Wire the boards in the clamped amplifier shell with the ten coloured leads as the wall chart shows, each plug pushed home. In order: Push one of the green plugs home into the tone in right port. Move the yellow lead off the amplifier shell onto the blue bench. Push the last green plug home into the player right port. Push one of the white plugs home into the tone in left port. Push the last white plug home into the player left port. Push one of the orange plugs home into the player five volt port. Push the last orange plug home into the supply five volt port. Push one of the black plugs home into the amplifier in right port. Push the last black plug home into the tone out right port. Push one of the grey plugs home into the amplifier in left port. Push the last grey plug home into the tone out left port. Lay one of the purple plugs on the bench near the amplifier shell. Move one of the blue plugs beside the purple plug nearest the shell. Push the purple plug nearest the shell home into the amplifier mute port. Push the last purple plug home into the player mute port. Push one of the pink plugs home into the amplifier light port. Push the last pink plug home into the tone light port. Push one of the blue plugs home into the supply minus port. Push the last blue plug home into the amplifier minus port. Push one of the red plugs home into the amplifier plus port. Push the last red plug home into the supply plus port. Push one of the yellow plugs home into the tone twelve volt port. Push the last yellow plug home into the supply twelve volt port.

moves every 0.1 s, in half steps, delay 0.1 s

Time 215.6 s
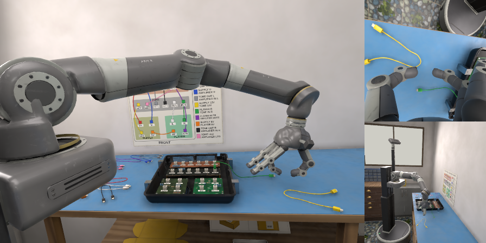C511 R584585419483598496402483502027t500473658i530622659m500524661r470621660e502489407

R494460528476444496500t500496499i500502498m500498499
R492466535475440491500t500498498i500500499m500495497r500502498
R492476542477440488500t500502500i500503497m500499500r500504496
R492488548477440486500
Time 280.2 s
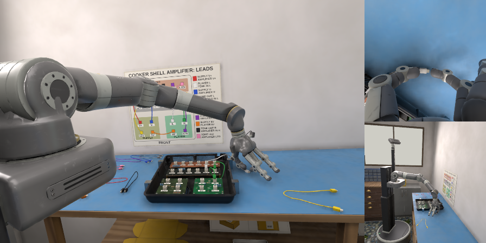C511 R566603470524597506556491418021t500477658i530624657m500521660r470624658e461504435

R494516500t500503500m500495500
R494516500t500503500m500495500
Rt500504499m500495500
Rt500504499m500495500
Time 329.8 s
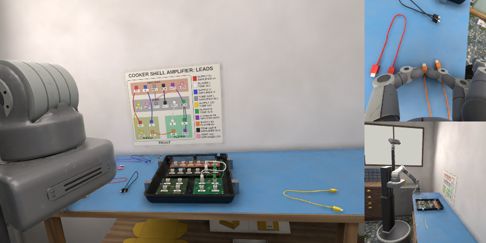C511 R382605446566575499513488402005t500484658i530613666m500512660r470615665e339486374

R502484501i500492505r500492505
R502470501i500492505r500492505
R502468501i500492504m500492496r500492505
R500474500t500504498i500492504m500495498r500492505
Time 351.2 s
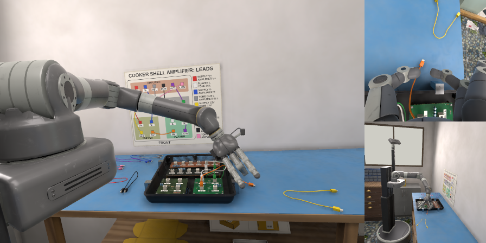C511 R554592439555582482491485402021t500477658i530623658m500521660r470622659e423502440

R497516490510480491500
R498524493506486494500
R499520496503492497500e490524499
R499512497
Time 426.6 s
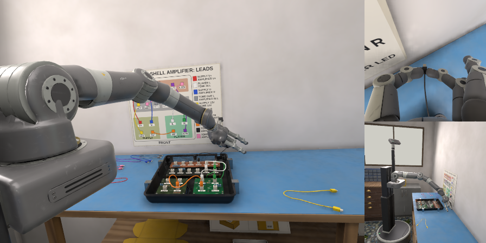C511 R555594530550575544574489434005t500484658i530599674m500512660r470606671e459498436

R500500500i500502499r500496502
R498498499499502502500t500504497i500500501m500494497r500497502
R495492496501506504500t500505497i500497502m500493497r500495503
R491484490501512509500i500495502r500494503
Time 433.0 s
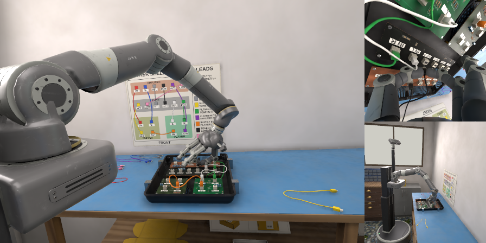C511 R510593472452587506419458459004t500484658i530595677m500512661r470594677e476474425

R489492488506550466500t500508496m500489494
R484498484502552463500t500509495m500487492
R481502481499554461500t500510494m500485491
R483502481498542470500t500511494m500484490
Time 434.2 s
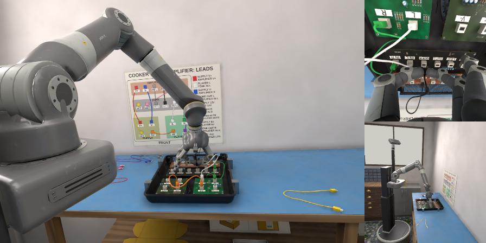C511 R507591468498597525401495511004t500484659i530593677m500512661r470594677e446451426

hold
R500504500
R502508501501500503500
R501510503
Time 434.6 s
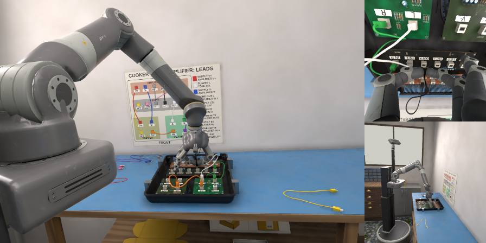C511 R507592468498597525401495511004t500484659i530593677m500512661r470595677e446451426

R502508501
R500506500
R498506499
R500506500
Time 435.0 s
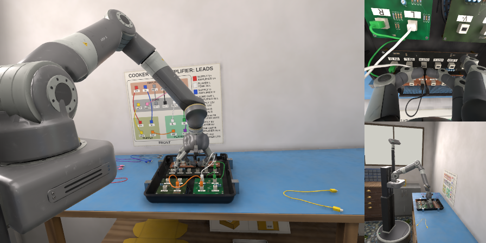C511 R507593468498597525401494511004t500484659i530593677m500512661r470594677e447452426

R499506502t500507496i500501499m500489494
R499506502t500508495m500487493
Rt500509495m500485492
Rt500510494i500501500m500484491
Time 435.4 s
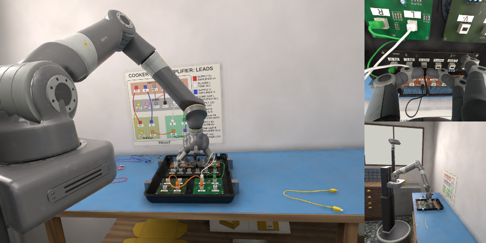C511 R507593468498597526401495511004t500485658i530594676m500512661r470594677e447453427

Rt500511493m500482489
Rt500512493
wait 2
R500502500
R500500500
R500498500
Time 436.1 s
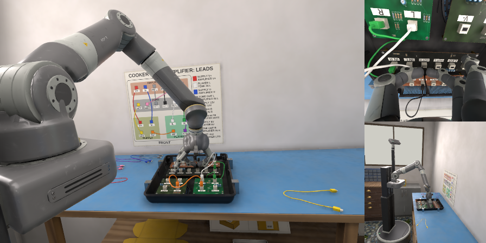C511 R507593468498597526401495511004t500485659i530595676m500512661r470594677e447453426

hold
R502502501t500510494i500499500m500483491
R502506501t500507496i500498501m500488494r500499500
Ri500499500m500489494
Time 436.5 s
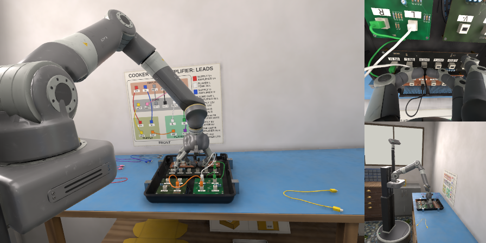C511 R507593468497597525401494511004t500485659i530594676m500512661r470594677e447453426

R500506500m500488493
Rt500509495i500501500m500486492r500501499
Rt500510494m500484491
Rt500511494m500483490
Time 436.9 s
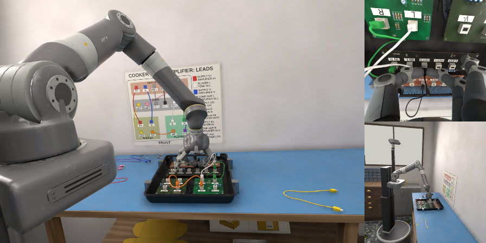C511 R507593468498597526401495511004t500485659i530595676m500512661r470594676e447453427

Rt500512493m500481489
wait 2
R499504502487500500500
R499506502477500500500
R499506502472500501500
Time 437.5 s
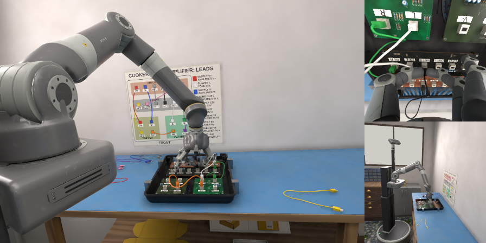C511 R507593468498598520401495512004t500485659i530595677m500512661r470594676e446454427

R501506498474500501500
R501508498478500501500
R499510497483500500500
R499510497
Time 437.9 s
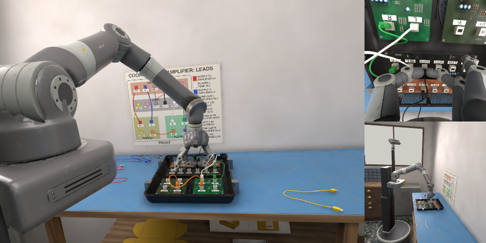C511 R507593468497600503401497512004t500485659i530595677m500512661r470594676e441461432

hold
hold
R499512496t500516490i500501499m500475483r500501500
R500514494t500517488i500500499m500473481
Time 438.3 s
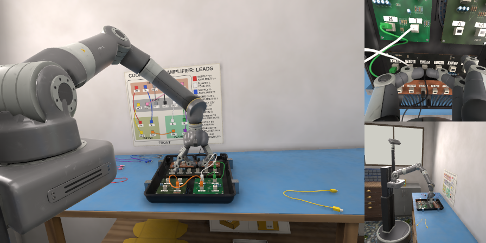C511 R507594468498600501401497512004t500485659i530595677m500512661r470594676e440462432

R500518494
R499518496t500518488m500472481r500499500
R499520496
R499522496i500500501
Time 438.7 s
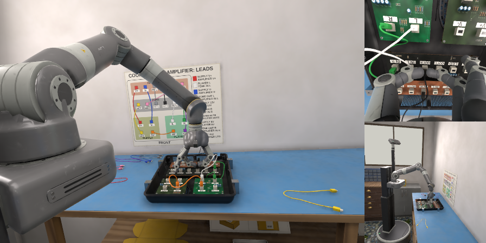C511 R507594468498600501401498512004t500485658i530595676m500512661r470595676e440463432

R499520496
hold
R499520496
R499520496497500503500
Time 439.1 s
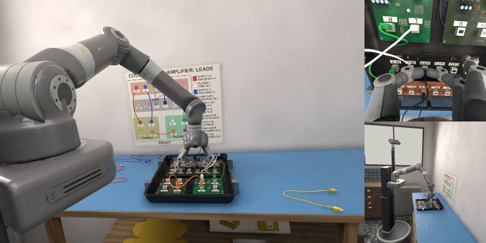C511 R507595468499600502401499512004t500485658i530595677m500513661r470594676e440463433

hold
hold
R501508498499500502500
R500498500t500517489i500500499m500472481
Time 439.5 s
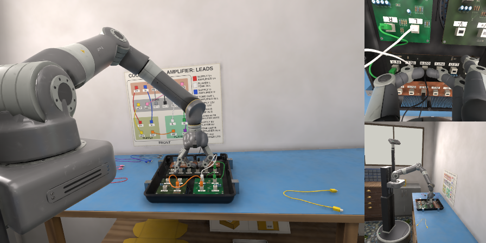C511 R507595468500600501401499513004t500485658i530595677m500512661r470594676e439463433

R500496500499500502500t500513491i500508496m500479486r500508497
Rt500503496i500520489m500493494r500516491
Rt500497499i500527483m500504498r500522487
R501498498t500496500i500522485m500505499
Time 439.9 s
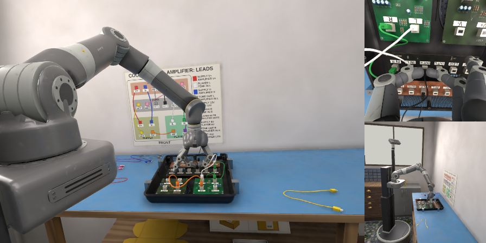C511 R507594468499600501401499513004t500485658i530607670m500512661r470604671e439463433

Rt500495500m500506500r500513491
Ri500506495m500504500r500510493
Rt500496500m500501500r500508494
hold
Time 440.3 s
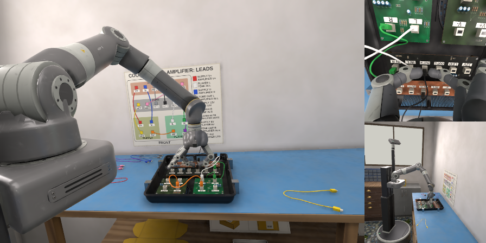C511 R507594468499600501401499513012t500482657i530624658m500517660r470620661e439463432

R501496503
R502490507499500502500t500498501
R501490509501500504500
R500494506501500504500t500500501
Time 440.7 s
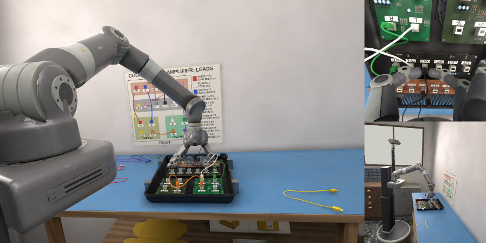C511 R507593469498600501401498513014t500479658i530625657m500517660r470624658e439462432

R499498504499500504500t500502500
R499500502
R500502500500500500500
Rt500504500m500496500
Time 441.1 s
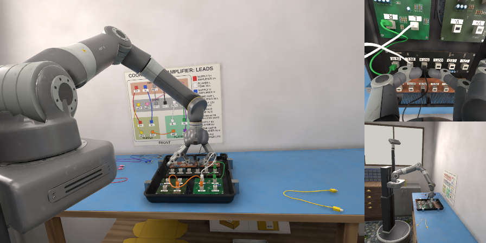C511 R507592469496600500401496513013t500481658i530625657m500517660r470624658e441463432

Rt500505500
Rm500495500
Rt500504500m500495500
Rt500504500m500495500
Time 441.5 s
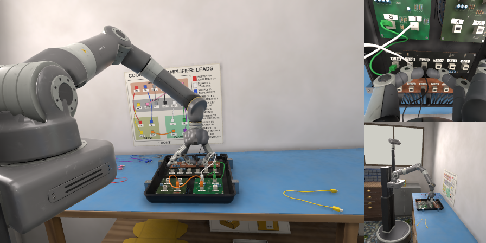C511 R507592469496600500401496513005t500485658i530625657m500513660r470624658e441463432

Rt500504500m500495500
Rt500504500m500496500
R500504500t500504500m500495500
R500506500t500505500m500495500
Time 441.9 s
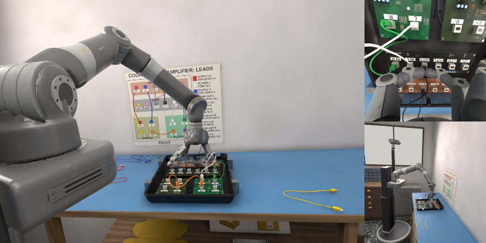C511 R507592469496600500401496513000t500488658i530625657m500508660r470624658e441463432

R500508500m500495500
R500510500t500503497i500499501m500494496r500500499
R499514497t500509493i500496503m500483489r500497503
R499516497t500515489i500492506m500475482r500494505
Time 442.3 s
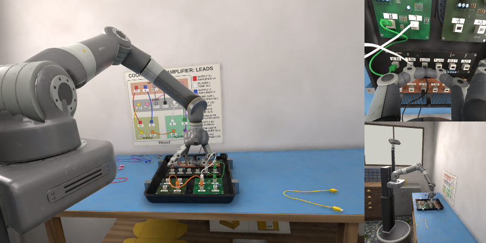C511 R507593469497600501401497513000t500490658i530624657m500508660r470623659e441463432

R498516499t500517489i500492507m500473481r500492506
R498516499i500492506r500491507
Ri500492506r500492506
Ri500492506r500492505
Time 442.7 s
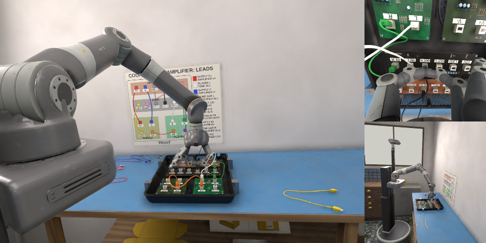C511 R507594469497600501401497513000t500490657i530615666m500507659r470614666e441464433

Ri500497502r500494504
Rr500495503
Rr500494504
Ri500499501r500495503
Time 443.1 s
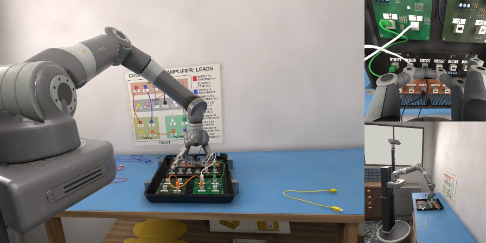C511 R507594469497600501401497513000t500490657i530608671m500507659r470607671e441463433

R497514501t500516490i500498501m500474482
R498506499t500510493i500503498m500482488r500505497
R500498500t500500498i500512491m500497496r500515489
R500498500500500500500t500492500i500515489m500508500r500517488
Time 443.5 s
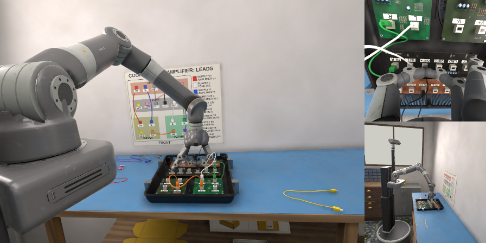C511 R507593469497600501401497513000t500490657i530608670m500507659r470605672e441463433

R500498500t500495501i500513489m500506501
R501494498t500486502i500509493m500515502r500511491
R501488498t500485501m500514501
R499476496501500498500t500489500i500504496m500511500
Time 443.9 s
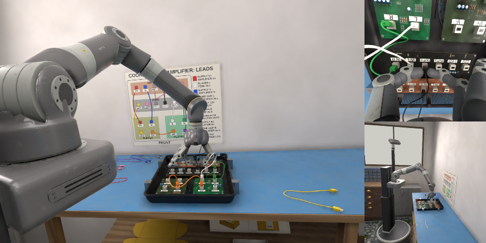C511 R507593469497600501401497513008t500483658i530621660m500514660r470620661e441463432

R497460490499500496500t500494500i500502498m500505500
R492444493501500492500
R487434502504502489500
R476432519510506491500
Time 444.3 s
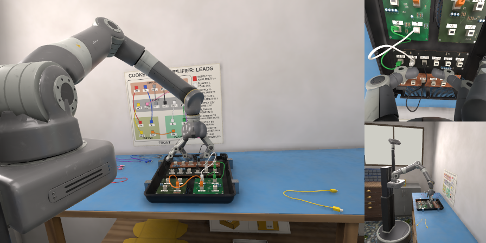C511 R506582468501600502401501513029t500472658i530625657m500525660r470625657e436456430

R464438536518508496500
R452452559529506502500
R439468576537504504500
R433486587539502499500
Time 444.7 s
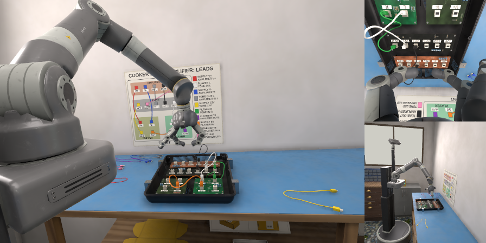C511 R497570479504598520402500518029t500472658i530625657m500525660r470625657e428444423

R429502594539498491500
R426518595532496482500
R427528593522496474500
R428532591508498477500e424552524
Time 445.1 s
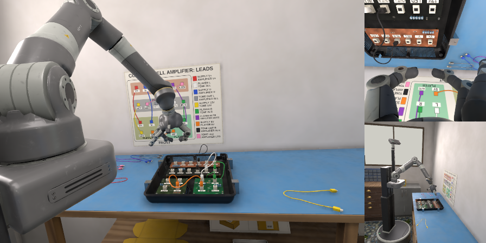C511 R482571499512589543402505517029t500472658i530625657m500525660r470625657e423440420

R433530589497500484500e410578532
R440530585491500495500e418596535
R448532577485502505500e451596536
R452536570483502513500
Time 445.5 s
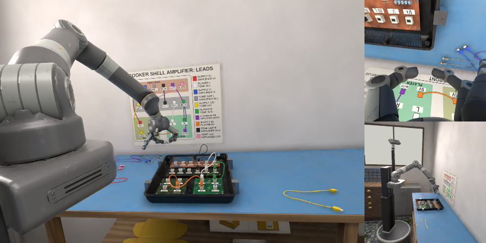C511 R468578518519590540402513517029t500472658i530625657m500525660r470625657e405456426

R457544568483502524500
R464550561487500531500
R473550548492498529500
R479542535496498524500
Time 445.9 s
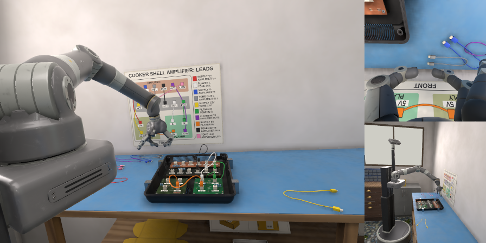C511 R458588532503596528401498517029t500472658i530625657m500525660r470625657e411475435

R486532523498498518500
R491522514500500513500
R495514507502500507500
R499506502
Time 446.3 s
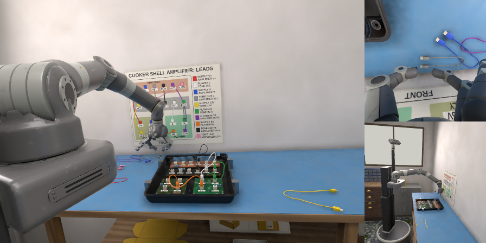C511 R454595537492596526402487517029t500472658i530625657m500525660r470625657e422484439

hold
hold
hold
R500506500
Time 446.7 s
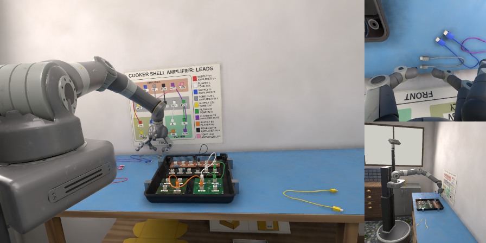C511 R454595537491596526402487516029t500472658i530625657m500525660r470625657e422485439

R498512499499498502500
R498522499499494502500
R498528499500494500500
R497532497500494500500
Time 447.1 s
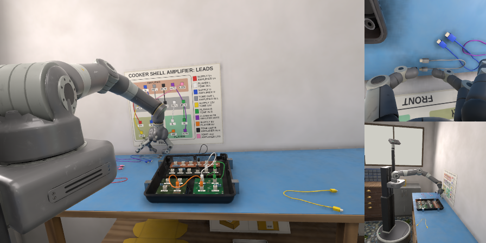C511 R454599537490596526402486514029t500472658i530625657m500525660r470625657e424487439

R496528499
R499522497500498500500
R499516496
R499508497
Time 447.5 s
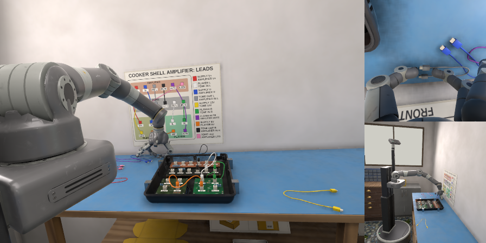C511 R453605536489596525402486511029t500472658i530625657m500525660r470625657e425491440

R498504499
Rt500501500
hold
Rt500506500m500495500
Rt500505501
Rm500495500
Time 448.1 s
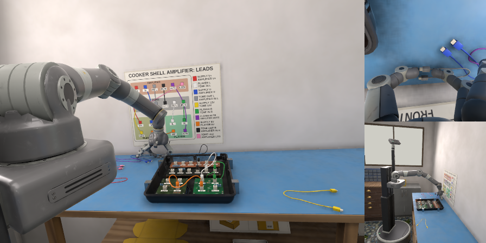C511 R453605536490596525402486511025t500475657i530625657m500523660r470625657e424492440

Rt500503501m500495500
Rm500495500
Rt500498500m500499500
Rt500502498i500498502m500495497r500498502
Rt500504498i500493506m500493497r500493506
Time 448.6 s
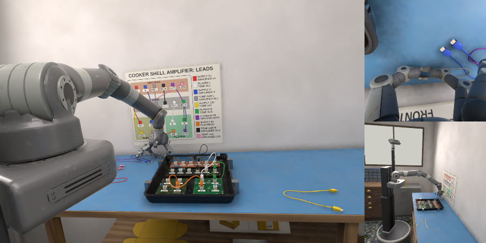C511 R453605536490596525402486511018t500477658i530625657m500519661r470625657e424492440

Rt500504498
Ri500492506r500492506
Rt500504498i500492506m500493497r500492506
R501498498t500505498i500492506m500492497r500492506
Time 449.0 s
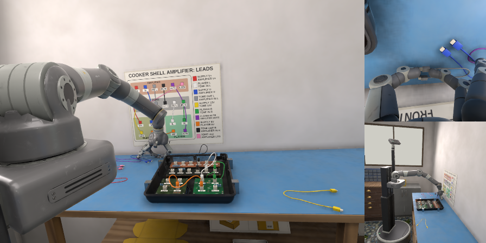C511 R453605536489596525402486511017t500477658i530618663m500518660r470618663e424492440

R501492498i500492505m500491496r500492505
R500482500t500506497i500492505m500490496r500492505
R502478501t500505498i500492505m500493497r500492505
R502482501t500503498i500492505m500495498r500492505
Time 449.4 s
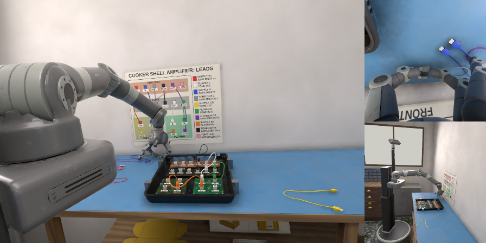C511 R453603536489596525402486511017t500477658i530608669m500518660r470608669e424490439

R500488500
Ri500497501r500497501
hold
hold
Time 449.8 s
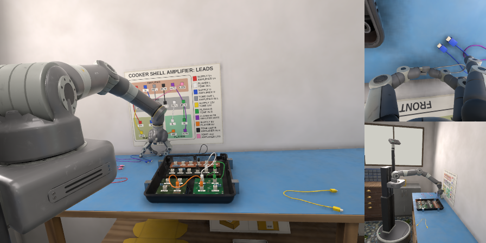C511 R453600536489596525402486511017t500477658i530601674m500518660r470601674e423488439

R501490496t500503499i500502499r500502499
R501478490
R500464483i500503499m500496498r500503499
R500452477i500503499r500503499
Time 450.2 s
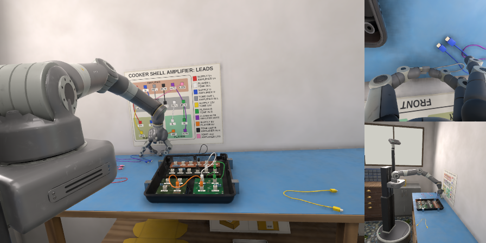C511 R453598535489596525402486511017t500477658i530602673m500518660r470602673e423485439

R499440466501502503500i500502499r500502499
R497432454501504504500i500501499r500501499
R497434442501510509500
R496442433502516513500m500495497
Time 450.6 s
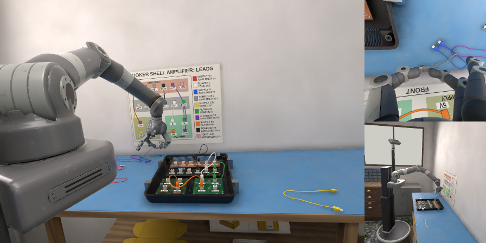C511 R453586528488596527402484513017t500477658i530604672m500518660r470604672e418470435

R496452422504520518500t500504498i500497502m500494497r500497502
R493458413507524522500i500494503m500493496r500494503
R492468408512526521500t500505498i500493504m500492496r500493504
R488480409514526522500i500494503r500494503
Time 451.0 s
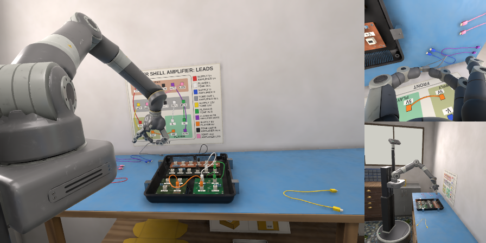C511 R452574511481592534408471526017t500477658i530602673m500518660r470602673e418449425

R485496410514528520500i500496502r500496502
R482508413516528516500i500497501r500497501e517454464
R480516419515526512500e516466472
R479522427513526507500e513478481
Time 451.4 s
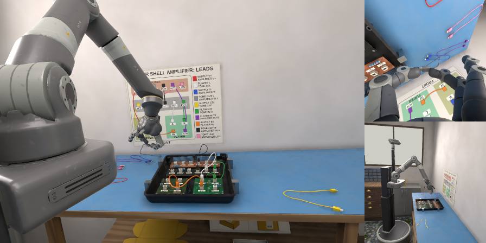C511 R449572491477584550421455540017t500477658i530596676m500518660r470596676e423435415

R478528429508528503500i500499500e486490491
R474532423501530496500e451500494
R471538420491532490500
R471542426476534485500
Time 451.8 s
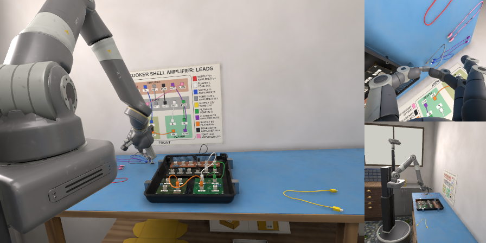C511 R444578474488580559432450554017t500477658i530594676m500518660r470595676e420432412

R470548434467532484500
R467554442472526484500
R467558448477520488500
R471556456479516493500
